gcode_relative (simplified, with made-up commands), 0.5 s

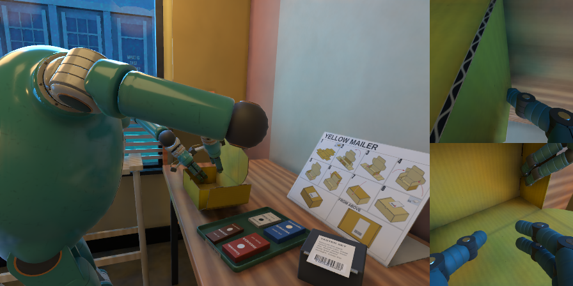R 487 -62 133, 49 37 -79, 21 83 52, 34, tips 0 -26 146, 12 25 147, -12 25 147. L 510 78 36, 57 -36 -74, 40 91 -14, 3, tips 0 13 143, 12 -8 144, -12 -7 145. Base. Camera -39 -792 401, 56 80 -20, 82 -57 3

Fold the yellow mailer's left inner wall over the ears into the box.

T1 G91 G1 X22.3 Y68.5 Z13.6 A19.8 B-2.3 C1.7 S33.8
T2 G91 G1 X0.0 Y0.0 Z0.0 A0.0 B0.0 C0.0 S0.3
